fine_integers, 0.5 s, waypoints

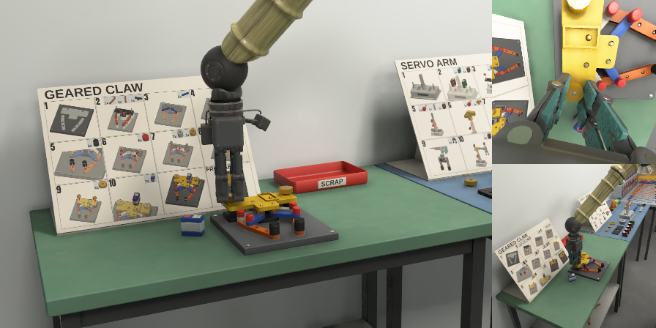R 878 -63 831, 0 0 -100, -70 71 0, 23. Base. Camera 55 869 1188, 62 -74 -24, -77 -63 -4
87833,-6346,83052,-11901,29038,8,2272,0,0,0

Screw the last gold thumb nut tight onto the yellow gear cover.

87860,-6280,83025,-13854,28164,20,3389,-1,2,-3
